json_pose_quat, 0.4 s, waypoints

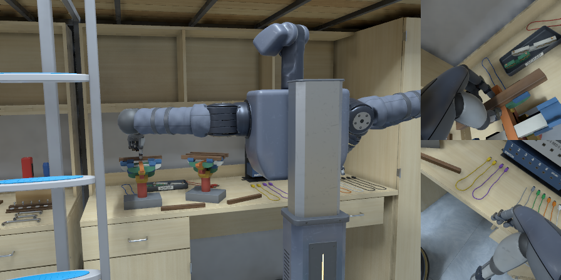R 383 -326 157, -18 20 -96, 96 26 -12, 96, tips 15 -12 123, 21 106 124, 4 106 125, -13 107 122, -28 104 102. L 642 514 224, 1 0 -100, -99 -10 -1, 9, tips 15 -30 124, 16 -64 126, 7 -44 67, -10 -41 60, -22 -41 54. Base. Camera -998 427 478, 98 -15 -11, -15 -99 -2
{"right": {"position": [0.383, -0.326, 0.157], "rotation": [0.135, -0.607, -0.783, -0.026], "gripper": 0.096, "thumb": [0.015, -0.012, 0.123], "index": [0.021, 0.106, 0.124], "middle": [0.004, 0.106, 0.125], "ring": [-0.013, 0.107, 0.122], "little": [-0.028, 0.104, 0.102]}, "left": {"position": [0.642, 0.514, 0.224], "rotation": [0.003, -0.742, 0.670, -0.004], "gripper": 0.009, "thumb": [0.015, -0.030, 0.124], "index": [0.016, -0.064, 0.126], "middle": [0.007, -0.044, 0.067], "ring": [-0.010, -0.041, 0.060], "little": [-0.022, -0.041, 0.054]}, "base": [0.000, 0.000, 0.000]}

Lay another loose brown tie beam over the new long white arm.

{"right": {"rotation": [0.133, -0.605, -0.784, -0.026]}, "left": {"position": [0.642, 0.514, 0.228], "gripper": 0.016, "thumb": [0.015, -0.025, 0.124], "index": [0.016, -0.068, 0.126], "middle": [0.007, -0.043, 0.074], "ring": [-0.010, -0.040, 0.061], "little": [-0.021, -0.039, 0.058]}, "base": [0.000, 0.000, 0.001]}
